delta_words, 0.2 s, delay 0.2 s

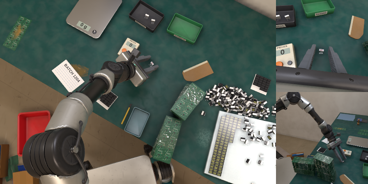R 54 997 328, 53 75 40, 59 0 -80, 40. Camera 1025, 0 98 20, 100 0 0

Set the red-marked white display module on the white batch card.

R right 5 down 8 away 4 tipaway 0 close 8
